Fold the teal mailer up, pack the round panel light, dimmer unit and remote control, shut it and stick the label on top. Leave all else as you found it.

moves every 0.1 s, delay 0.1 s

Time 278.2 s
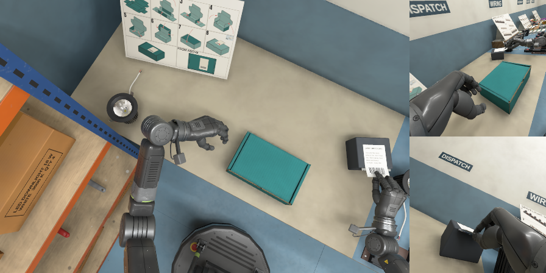C577 R647729270509552585521416550000t515543623i517552626m506544568r490540560l479540554e645680155 L511711295539589476416524451029t515475625i521431625m504431625r488430621l473428609e451707230

R500501498m500500497r500501497l500500498
R500494497
R500487495
R499480492500500500500m500501498r499501499l500501499
R499473488503500500500
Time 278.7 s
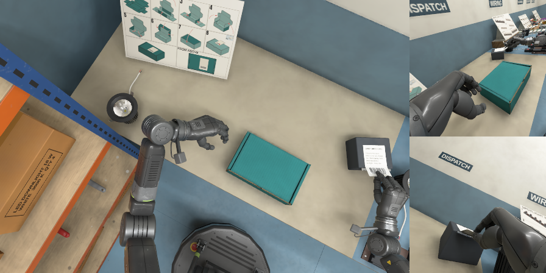C577 R647727270509553584522417551000t515543623i517552626m506544565r490541557l479540552e646678154 L511712295539589476416524451029t515475625i521431625m504431625r488430621l473428609e451707230

R499468488505500500500e509486486
R499467488506500499500t507532480i510459471r500501499l500501499
R498467487506500499500
R498469487507500499500
R499472488506500500500
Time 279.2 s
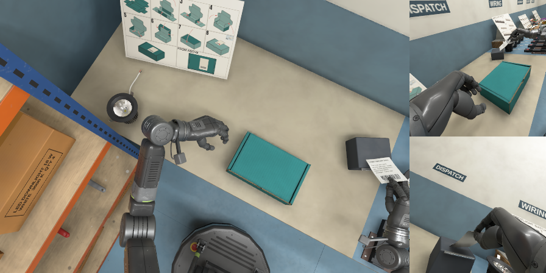C577 R646711264510546588521412543000t512545622i517551625m506545563r490542556l478542551e650672146 L511711295539589476416524451029t515475625i521431625m504431625r488430621l473428609e451707230

R499480492504500500500
R499489496t511532481i509461472r500501500
hold
R500499499501500500500t514531481i508464474
Rt512528483i506475481
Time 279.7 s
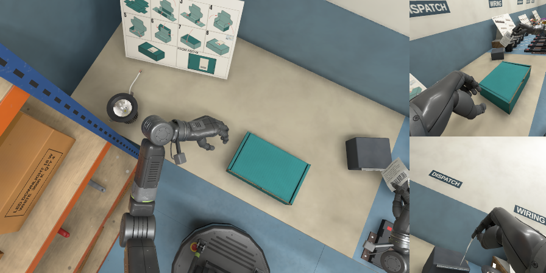C577 R646704261510542590521410539000t514560615i522522609m506545563r490543556l478542551e652670142 L511711295539589476416524451029t515475625i521431625m504431625r488430621l473428609e451707230

Rt504507497i498506507m500499500r500501499
Rt503499502i497512510m500499499r500501498l500501499
Rt503493505i496515511
R499499500i497512508m501498499
R498499500m501498500r500500501
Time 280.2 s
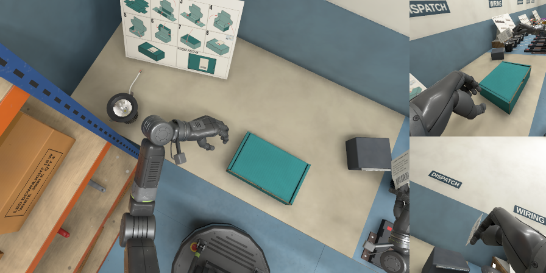C577 R646704261510541591521410539000t514562614i522523610m506548563r490544555l478543550e652670142 L511711295539589476416524451029t515475625i521431625m504431625r488430621l473428609e451707230

Rt503496503i498510507l501499501
hold
Rt504497502
Rt503499501i498508505
R499499498 L501499499501501500500t500498500i500502500m500502500r500502500l500502500
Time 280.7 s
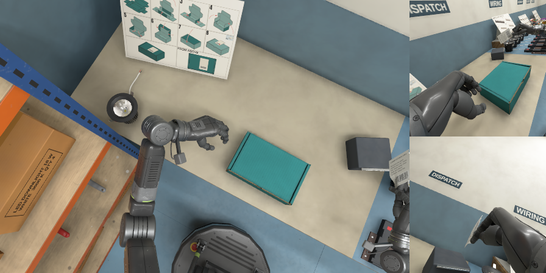C577 R646704261510541591521410539000t514559617i521527614m506547564r490543556l478542551e652670142 L511711295539589476416524451029t515475625i521431625m504431625r488430621l473428609e451707230

R493499492500502499500 L508499500504505501500t500496499i500501500m500501500
R485500485499504497500t501485507i496522511m500498500r500499501l500500501e501499493 L517499501507509502500t500489497i500504499m500502499r500505500l500504500
R479500480499506497500m500497504r500498504l501499504e501500491 L523500502509513502500t500497500i500503500m500504500
R478500478499506496500t502485506i497520509m500497506r500498506l501498506e501501492 L524500503509514502500t500495499m500502500r500504500l500504500
R477501477499506496500m500498508r500498507l501498506 L525500503510515503500t501485495i500508498m500505499r500503500l500503500
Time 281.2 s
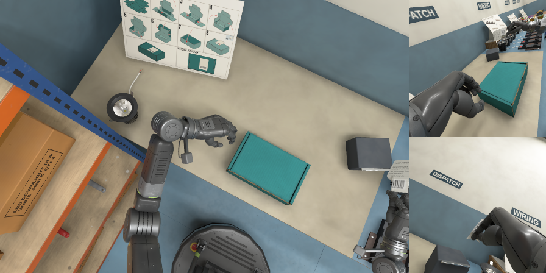C577 R641704257515542590520410538000t511553620i519536619m506546564r490542557l478541552e652670139 L517711296535591479411526463019t515468623i521434624m504433625r488434621l472432609e454705233

R476501478499506496500t508513494i502493496 L526499502511515503500t500500501i500502501m500503501r500504500l500504500
R476501478499506497500t508513495i501493497m500500499r500500499l500500499 L526499502511515503500t500502502i500502501m500504501r500504500l500505500
R476500478500507497500t509514494i502492496 L525499502510514502500t499506504i500500502m500503501r500504500l500505500
R476500478500507496500t507491504i498514505 L526499502510515502500t500500501i500505500m500506500r500504500l500505500
R477500478499506496500t507491504i498513505m500499499 L525499502510515503500t500496500i500506500m500506500r500504500l500505500
